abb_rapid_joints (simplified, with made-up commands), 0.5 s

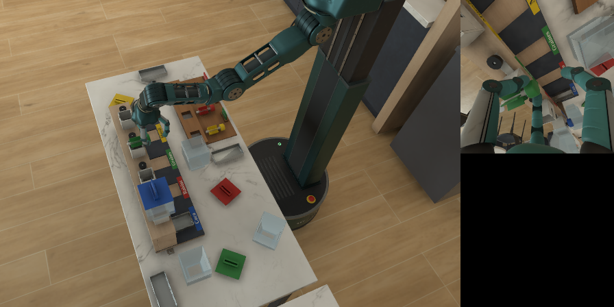R joints -4 57 54 -27 -91 -118, 680 10 202, 3 16 -99, -48 87 12, 51, tips 0 -24 152, 47 27 153, -19 11 153. Torso joints 644. Base. Camera 788 850 1347, -26 -49 -83, -92 38 6
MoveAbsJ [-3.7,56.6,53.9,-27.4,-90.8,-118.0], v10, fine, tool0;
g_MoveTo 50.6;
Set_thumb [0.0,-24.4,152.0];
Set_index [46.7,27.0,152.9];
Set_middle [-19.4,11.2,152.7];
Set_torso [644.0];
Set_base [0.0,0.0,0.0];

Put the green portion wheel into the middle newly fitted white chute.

MoveAbsJ [-3.7,55.5,50.6,-27.5,-86.9,-115.9], v60, fine, tool0;
g_MoveTo 35.7;
Set_thumb [0.0,-15.6,148.5];
Set_index [47.0,27.2,153.0];
Set_middle [-8.3,4.7,147.4];
Set_base [0.1,0.0,0.0];
